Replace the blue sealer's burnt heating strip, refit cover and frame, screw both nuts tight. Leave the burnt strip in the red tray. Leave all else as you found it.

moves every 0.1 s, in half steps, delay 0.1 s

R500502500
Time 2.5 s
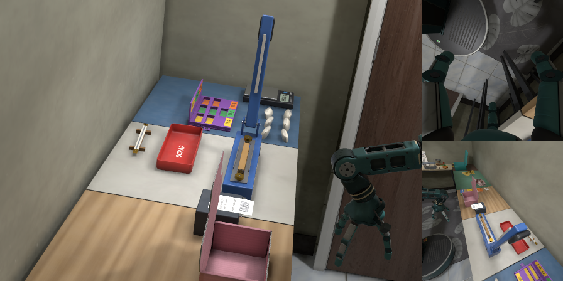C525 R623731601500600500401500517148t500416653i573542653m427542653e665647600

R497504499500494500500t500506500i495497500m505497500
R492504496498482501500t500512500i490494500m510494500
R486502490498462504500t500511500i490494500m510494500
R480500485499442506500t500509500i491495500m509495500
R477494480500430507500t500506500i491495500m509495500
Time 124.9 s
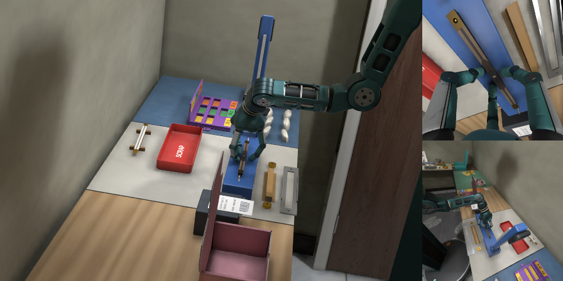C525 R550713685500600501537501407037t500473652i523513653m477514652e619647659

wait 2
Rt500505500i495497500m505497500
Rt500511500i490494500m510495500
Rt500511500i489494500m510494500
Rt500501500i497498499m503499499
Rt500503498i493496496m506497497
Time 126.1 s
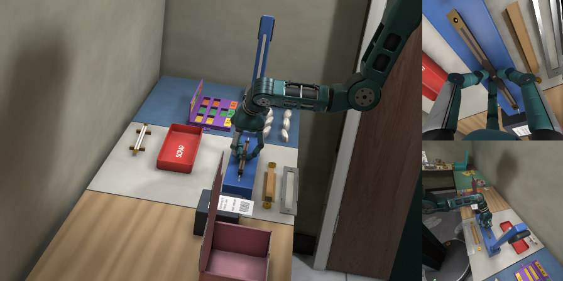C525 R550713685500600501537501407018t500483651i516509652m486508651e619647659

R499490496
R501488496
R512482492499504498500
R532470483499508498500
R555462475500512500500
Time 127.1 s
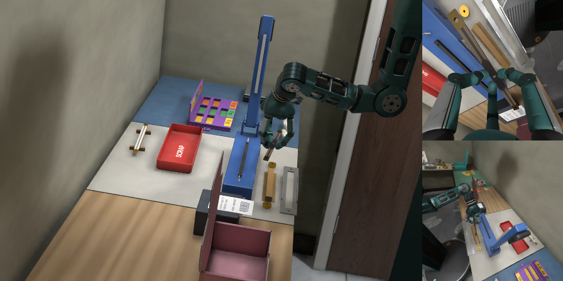C525 R574696676499600501522501402017t500483651i516509652m486508651e641649658

R521492487
R508500491
hold
R497504497
hold
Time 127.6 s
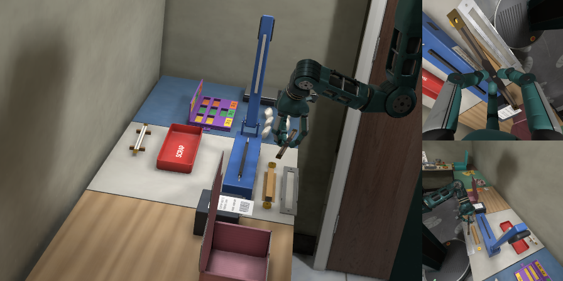C525 R578694674500600500519500402017t500483651i516509652m486508651e643649658

hold
B499500499
B492500491
B479500477
B464501461
R508500493501502502500 B452502448
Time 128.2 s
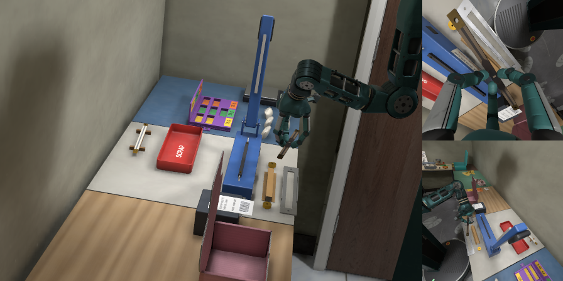C525 R583694675501600500514500401017t500483651i516509652m486508651e651649655

B445503440
R511504490 B442504436
B444503440
B450503448
R501500483 B460502458
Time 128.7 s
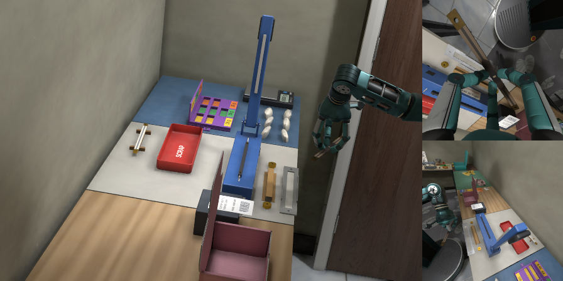C525 R617694673500600500491500400017t500483651i516509652m486508651e680649638

B474501473
R483508501 B490500489
B505500492
B519500483
B531499468
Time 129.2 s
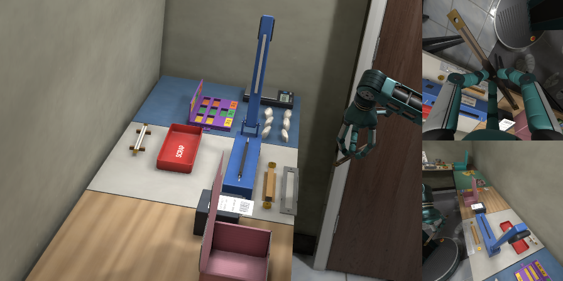C525 R624693668501600502483502401017t500483651i516509652m486508651e683649635

B542499454
R506506522 B551498445
B558497438
B562496434
R502494483 B562496435
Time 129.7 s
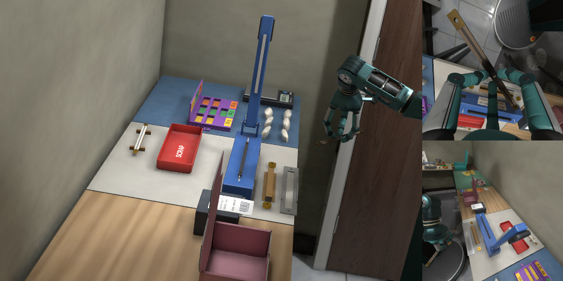C525 R620695706500600499464500407017t500483651i516509652m486508651e672649658

B559497439
B553497445
R510498492 B545497452
B535498463
B523499479
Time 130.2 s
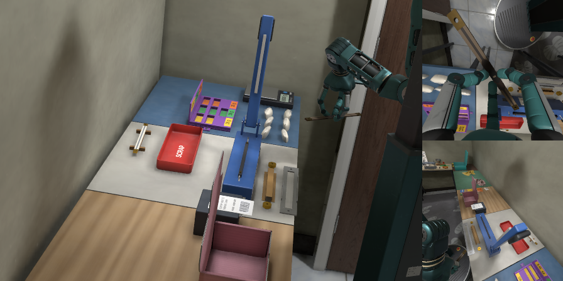C525 R625694741500600500445500417017t500483651i516509652m486508651e665648682

B510499493
R501498485 B501499504
B499499513
B500499523
R497502501500498500500 B502499531
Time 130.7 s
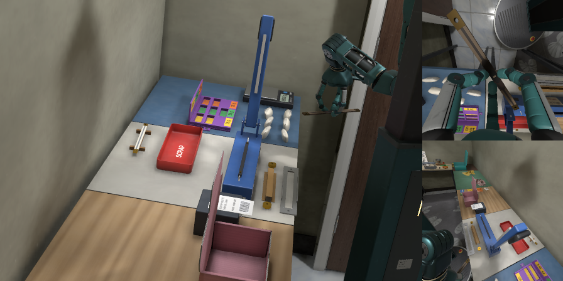C525 R623694745500600500444500417017t500483651i516509652m486508651e664648685

R494504503 B503499539
B505499546
B506499553
B507499559
B508499566
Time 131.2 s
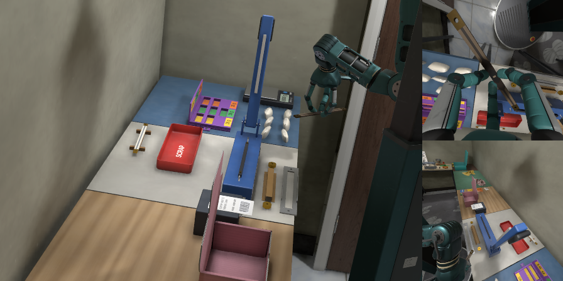C525 R611694740500600500460500408017t500483651i516509652m486508651e660648688

B509500571
B509500576
B509500579
B509500582
R488504492 B509500584
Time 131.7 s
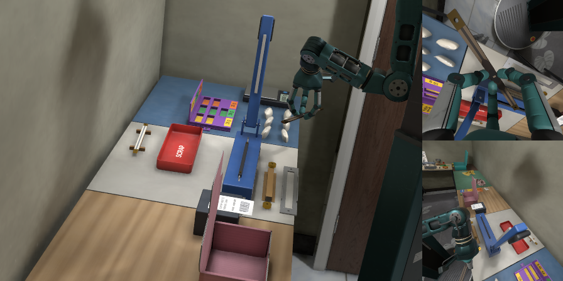C525 R594694729500600500486500401017t500483651i516509652m486508651e652649692

R486504491 B509500584
B509500583
B509500582
B509500580
B508500576
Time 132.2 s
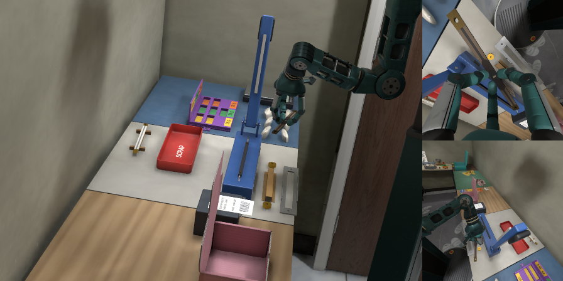C525 R578694709500600500517500401017t500483651i516509652m486508651e641649692

B507500571
B507500565
B507500559
B506500553
B505500545
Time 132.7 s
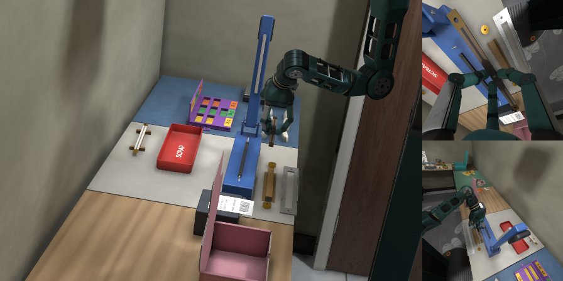C525 R569694690500600501540501409017t500483651i516509652m486508651e638649691

B504499535
R506498504 B503499525
B502499516
R496502512 B501499508
hold
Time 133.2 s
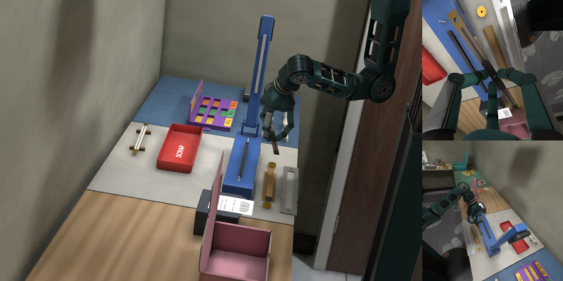C525 R569694681500600501550501413017t500483651i516509652m486508651e637649690

hold
hold
hold
R502498494
hold
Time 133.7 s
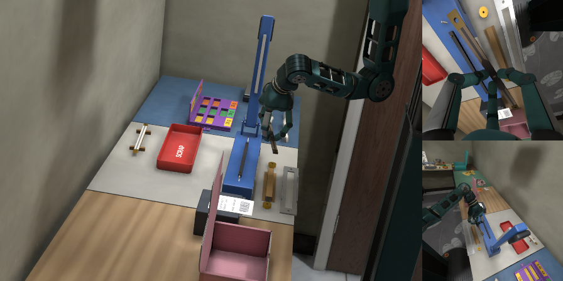C525 R568694682500600500550500414017t500483651i516509652m486508651e637649690

hold
hold
hold
B500500500
B505500500
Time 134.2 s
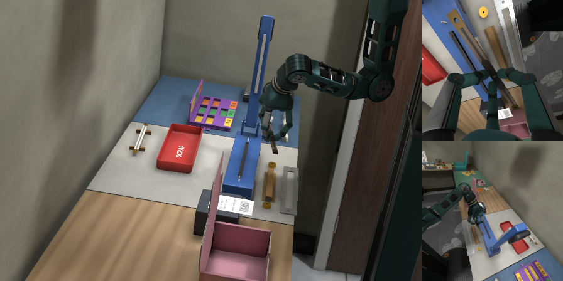C525 R568694683500600500550500413017t500483651i516509652m486508651e637649690

B515500500
B524500503
B523500508
hold
hold
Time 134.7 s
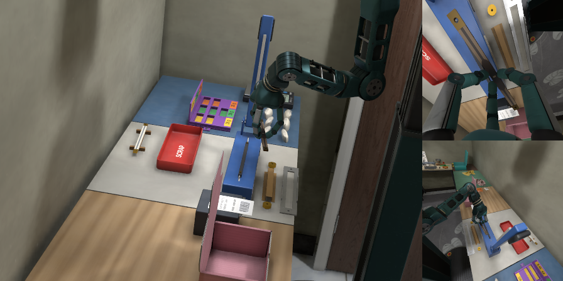C525 R559694685500600500549500413017t500483651i516509652m486508651e629649692

hold
hold
hold
hold
hold
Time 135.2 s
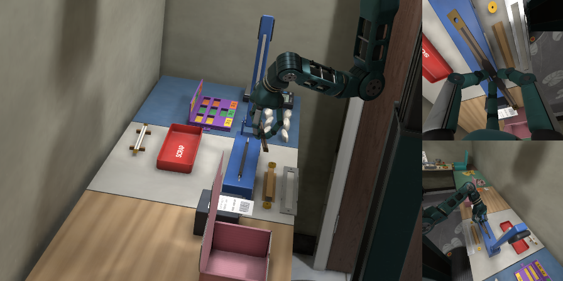C525 R561694684500600500550501414017t500483651i516509652m486508651e629649692

hold
hold
hold
R488496510
R466496522500502500500
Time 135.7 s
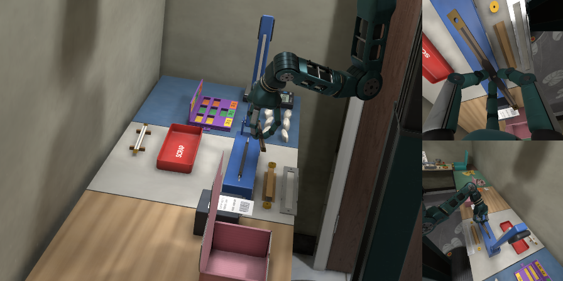C525 R560694684500600500550500413017t500483651i516509652m486508651e628649692

R440494538500504500500
R420490551500506500500
R410486559502506500500
R408484563502506500500
R404484565502506500500
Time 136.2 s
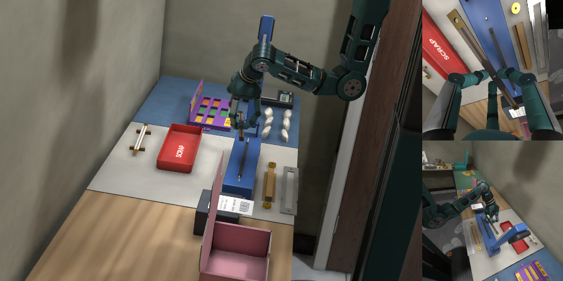C525 R540691697500600500546500411017t500483651i516509652m486508651e610649688

R403484565502506500500
R404486563502506500500
R404486563502508502500
R408484561502508502500
R416486555502506502500
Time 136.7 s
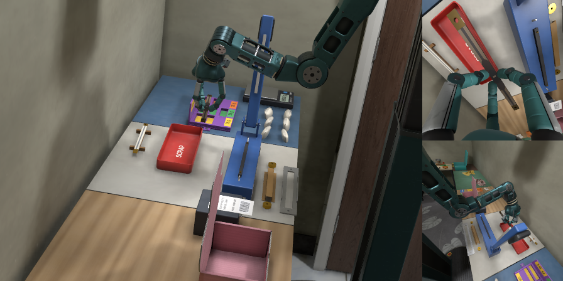C525 R514688715501600501540500408017t500483651i516509652m486508651e583640693

R436490542
R460492526500502502500
R482496510
hold
R502500498502500500500
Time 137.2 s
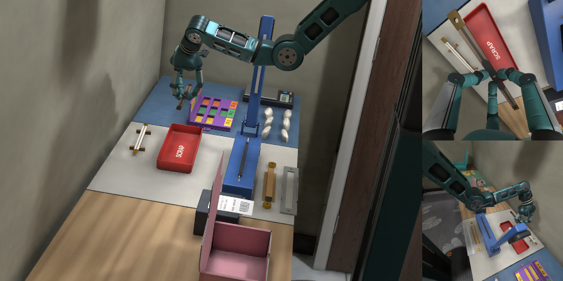C525 R501686723501600501538501407017t500483651i516509652m486508651e573634696

hold
hold
hold
hold
R500498500
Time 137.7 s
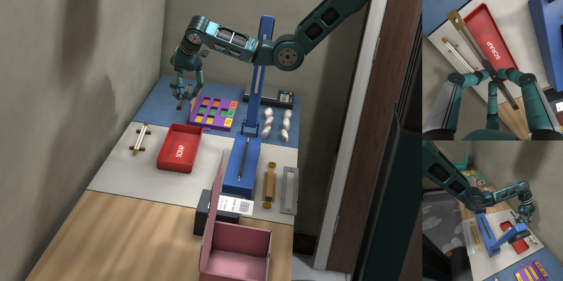C525 R502686723501600502538501407017t500483651i516509652m486508651e573634696

R500496502
R500496504
hold
hold
hold
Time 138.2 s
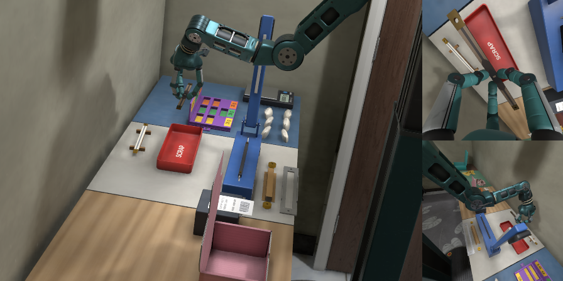C525 R502685724501600502538501407017t500483651i516509652m486508651e573634696

R502504500
R502512500e500512500
R500524500e500526500
R500534500e500538500
R498542500e500542500
R500552500e500544500
